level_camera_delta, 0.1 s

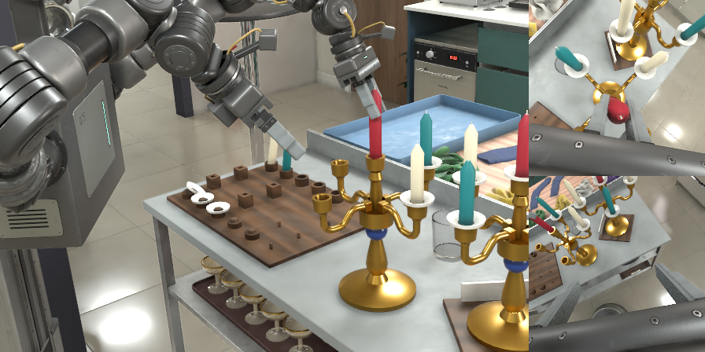R -3 363 1024, 56 78 28, 35 8 -93, 110. L 195 460 1408, 37 91 -20, -47 0 -88, 24. Camera 889, -3 39 92, 100 7 0

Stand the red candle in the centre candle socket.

R500500500 L500513500500500500476
